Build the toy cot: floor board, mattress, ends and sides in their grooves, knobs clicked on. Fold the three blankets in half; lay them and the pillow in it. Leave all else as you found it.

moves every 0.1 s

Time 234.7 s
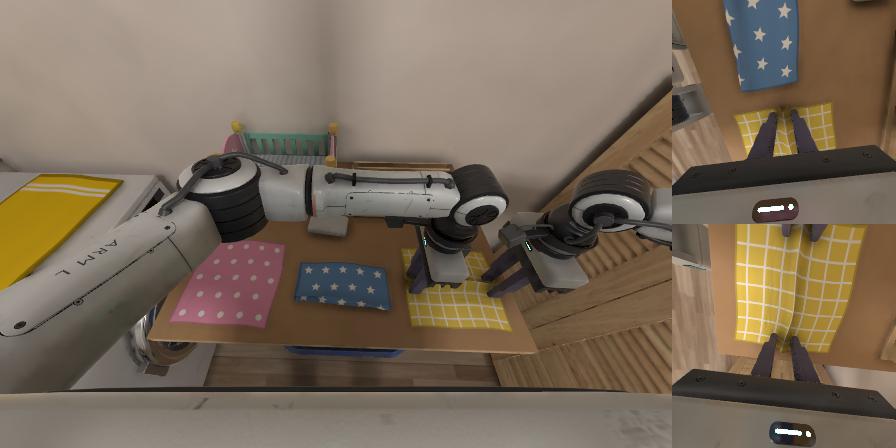C552 R583618298500600500505500600026e634531247 L542618300499600500506500600027e467548297 E500552

R501503499499500500494 L499503501500500500493
hold
L500504501
hold
R501504500500501500494 L499504501500500500493
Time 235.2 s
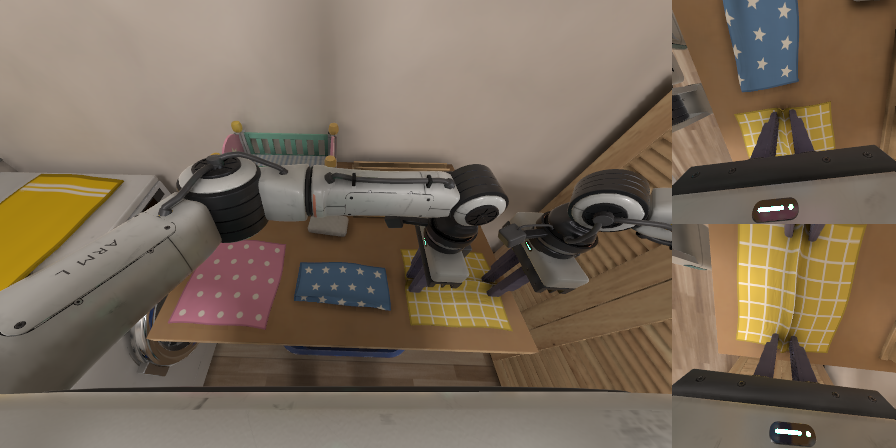C552 R583618298500600500505500600021e634531247 L542618300500600500506500600021e467548297 E500552

hold
R500503499
hold
R501503500499500500494 L499504501500499501494
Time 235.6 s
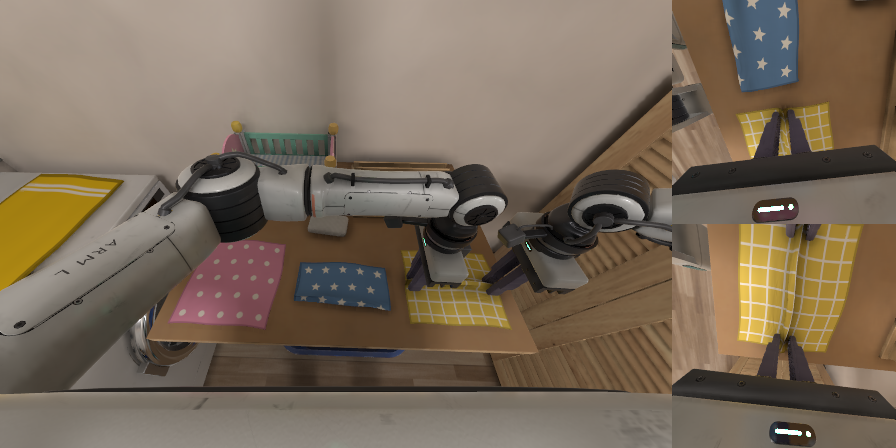C552 R583618298500600500506500600011e634531247 L542618300500600500506500600010e467548297 E500552

hold
hold
hold
R501503500500500500496 L500504500500500500497
L500504500500500500497
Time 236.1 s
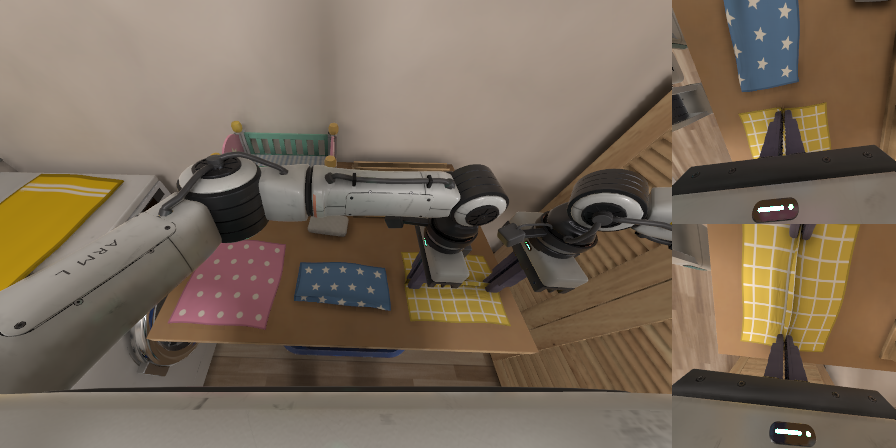C552 R583618298500600500506500600004e634531247 L542618300499600500505500600005e467548297 E500552

R500503499500500500504
hold
R500504499499500500495
L499503501
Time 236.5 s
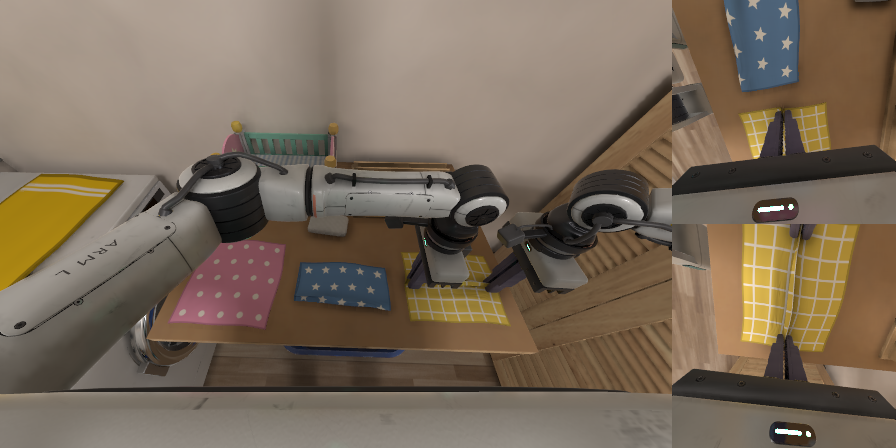C552 R583618298501600500506500600005e634531247 L542618300499600500505500600005e467548297 E500552

L500503501500500500495
R501503500 L500504501
hold
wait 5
R500501500 L499501501
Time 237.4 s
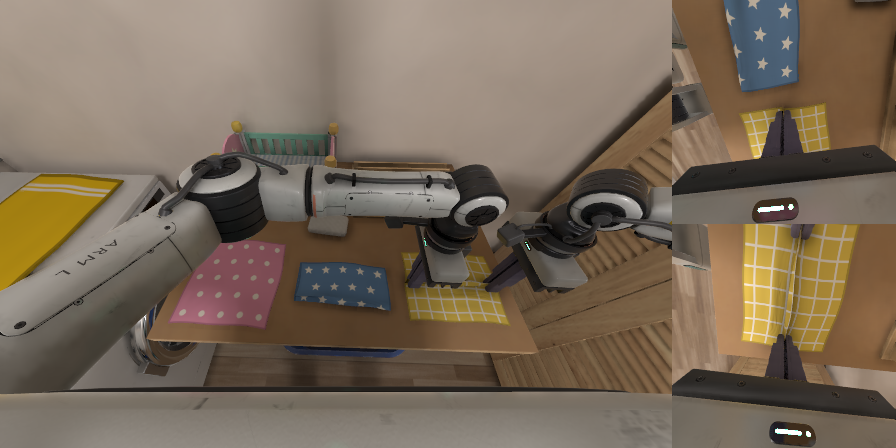C552 R583618298501600499506501600002e634531247 L542618300500600500505500600003e467548297 E500552

R500498500 L499499501
R500494500501500500500 L499494501
R500490501 L499489501
R499486502 L499486502501501500500
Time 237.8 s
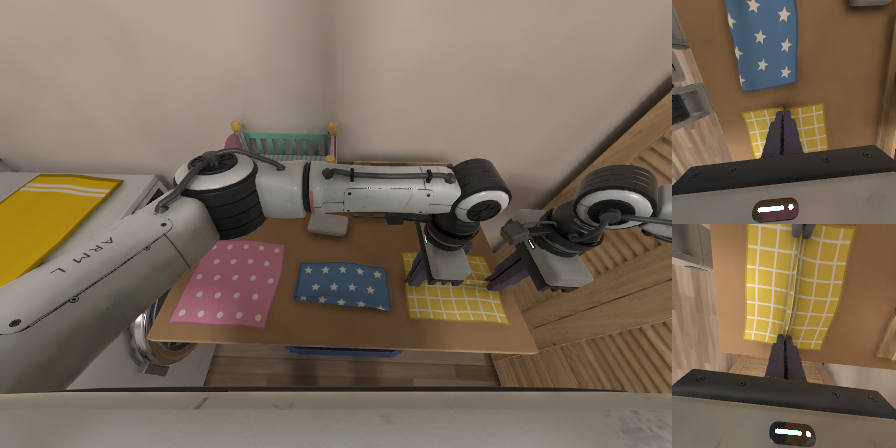C552 R583615298500600500506499600002e634530246 L541615300500600500505500600003e466547297 E500552

R499485503500500501500 L499485504
R499485504501499501500 L499485504
R499485504 L499485504
R499485505501500500500 L499486505501500500500
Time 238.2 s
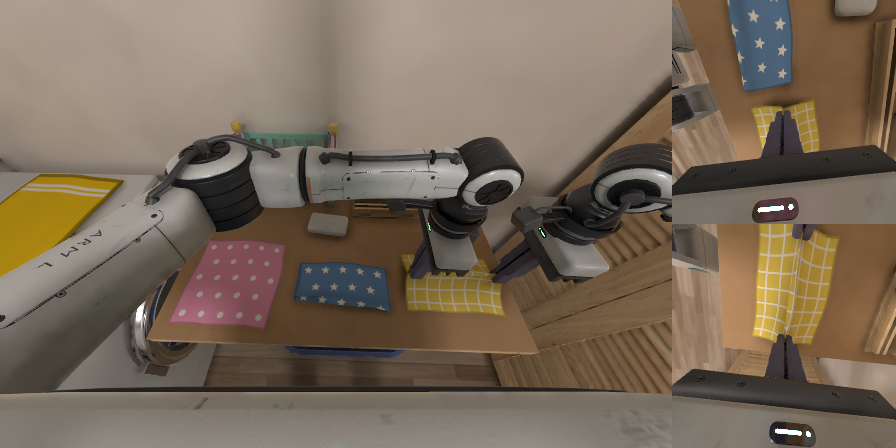C552 R582608299499600502505498600002e634530245 L541609302500600501506499600003e466544298 E500552

R499486506 L499486506
R499486507501500500500 L499485507501500500500
R499485509 L499485509
R499486510501500499500 L498486510501500500500
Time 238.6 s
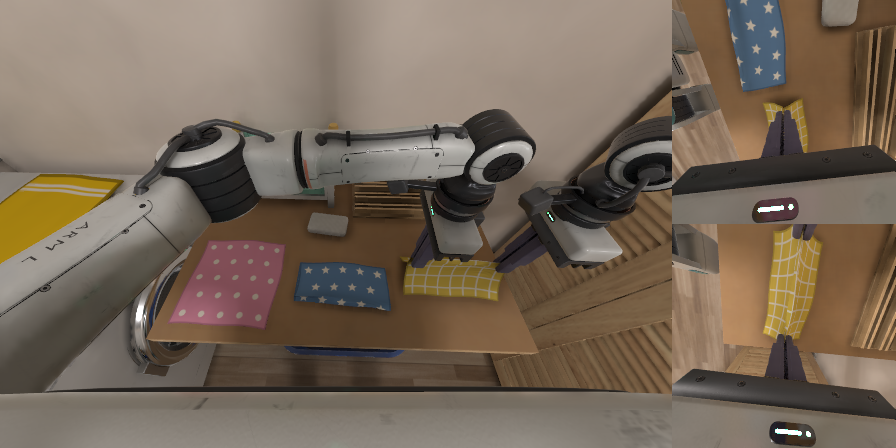C552 R582602303499600503505497600002e634528247 L540602305500600503506497600003e466540298 E500552

R498487511 L498487511501500500500
R499488512501500500500 L499487512502500500500
R499489513502500500500 L499489512
R499492513 L499492513501500500500
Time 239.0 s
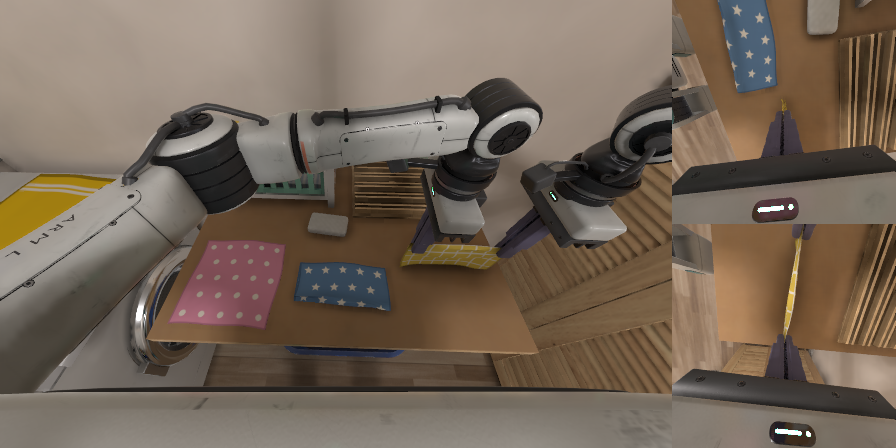C552 R581596308500600505505496600002e633526250 L540597310500600505506495600003e465537298 E500552

R498494514501500500500e496492509 L498494514501500500500
R498496517502500500500e495491510 L498495517502500500500
R499496519 L498496519502500500500
R499497519502500500500 L499497520502500500500
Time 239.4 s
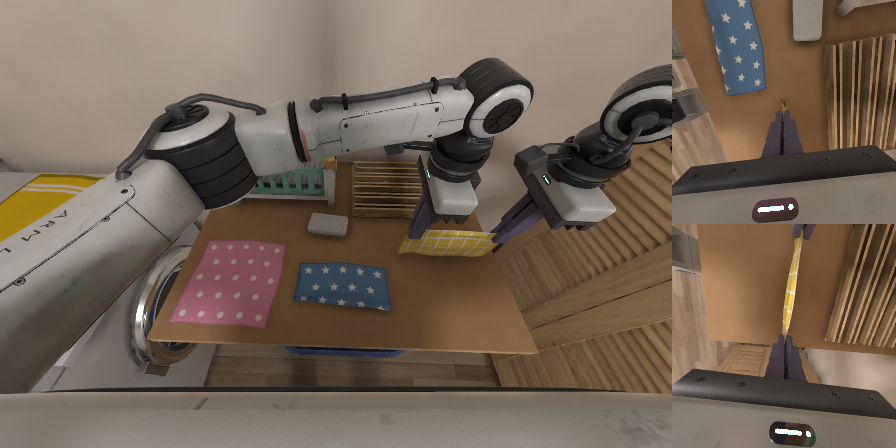C552 R581594315500600506506494600002e631522255 L539594317500600506506494600003e466535298 E500552

R499498518502500500500 L499498519502500500500
R499499513502500500500 L499499513502500500500
R499501508503500500500 L500501508503500500500
R500507504504500500500 L500507504504500499500
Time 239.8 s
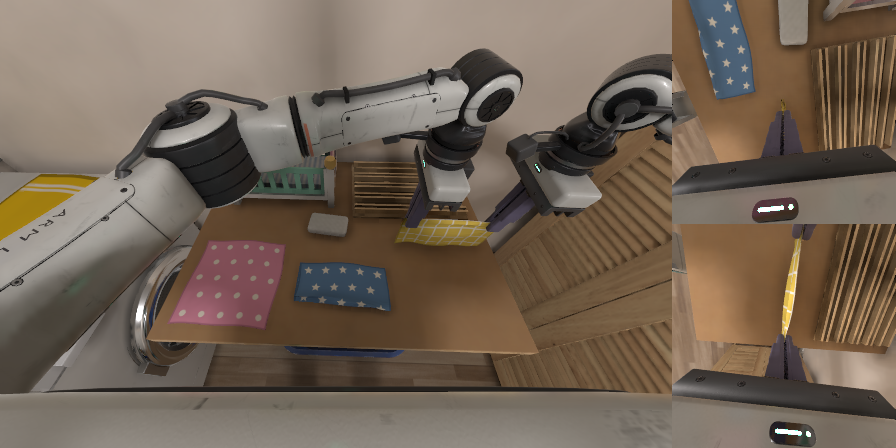C552 R580594320500600509505491599002e629522258 L538594323500600508506492599003e466535298 E500552

R500514501504500500500 L500513501504500499500e494504502
R500518501504500500500 L500517501504500500500e497504501
R500518501504500499500 L500518501504500500500
R501516498504500499500 L500517498504500500500
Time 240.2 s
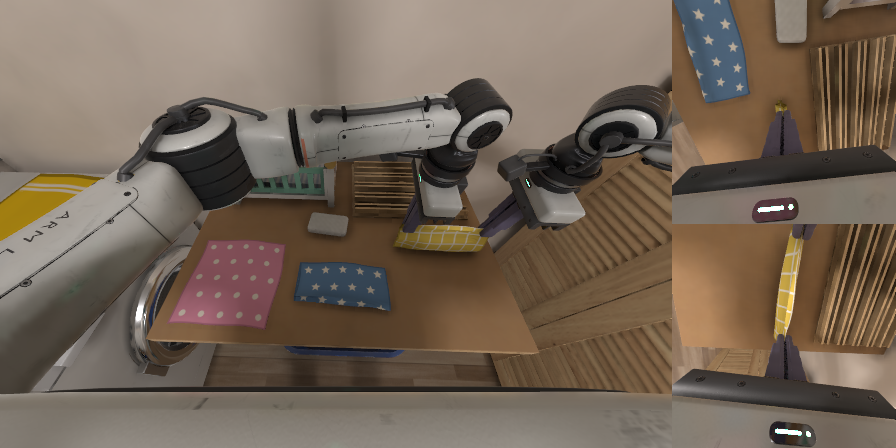C552 R580601321501599515506485599002e630524256 L539600324500599515506485599003e465536299 E500552

R500513496504500500500 L500514496504500500500
R500512493504500500500 L500512493503500499500
R500512489504500500500 L499512490503500499500
R499511487504500500500 L499511488503500500500
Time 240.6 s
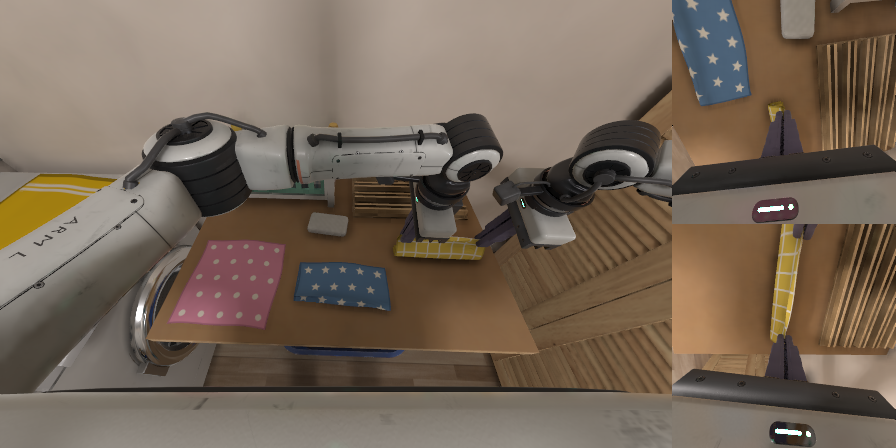C552 R580606318501598521505479598002e632527252 L538606321501598521506479598003e463540299 E500552

R499510486503500500500 L500510486504500500500
R500510487503500500500 L500510486504500500500
R500509487503500500500 L499509487503500500500
R500508487503500500500 L499508487503500500500
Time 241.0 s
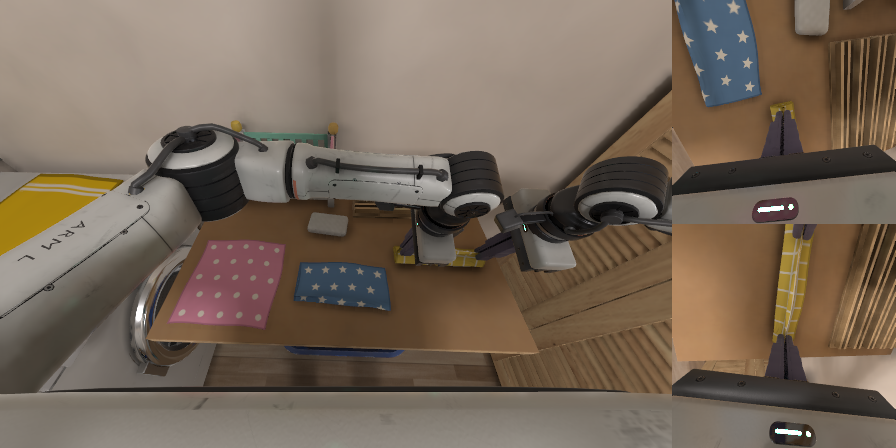C552 R580610312501597526505474596002e634530246 L538610315501596526506474596003e462542299 E500552

R500508487504500500500 L500508487503500500500
R500507487504500499500 L500508487503500500500
R499506487503500499500 L500507487503500500500
R499506488502500500500 L499505488503500500500
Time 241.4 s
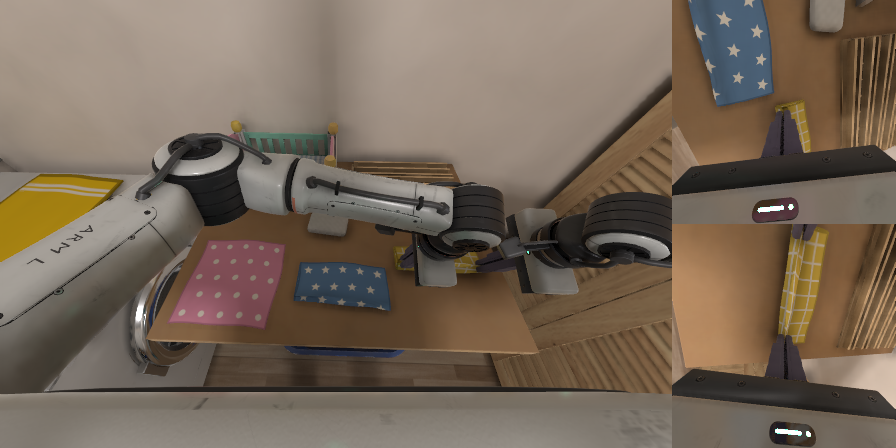C552 R580613308502595531505469595002e636533240 L538613310502595530506470595003e463543299 E500552

R500505489502500500500 L499504489503500500500
R500503492502500500500 L500503492
R500502495 L500502495501500501500
hold
